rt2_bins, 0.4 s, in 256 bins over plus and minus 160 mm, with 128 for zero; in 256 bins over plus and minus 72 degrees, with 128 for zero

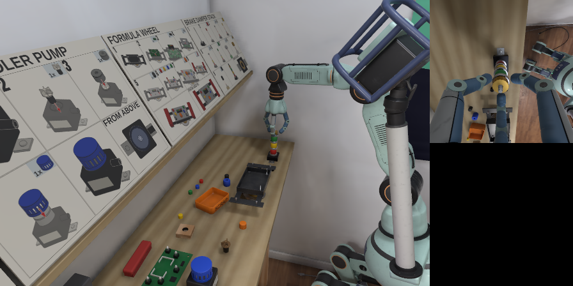R 497 10 136, 0 1 -100, -98 18 0, 39, tips 0 -28 147, 24 14 146, -24 13 147. Base. Camera -139 1116 691, 60 -67 -43, -76 -65 -4

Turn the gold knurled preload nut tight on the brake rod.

0 128 128 128 128 128 129 203 128 132 128 125 127 127 131 126 128 128 128 128
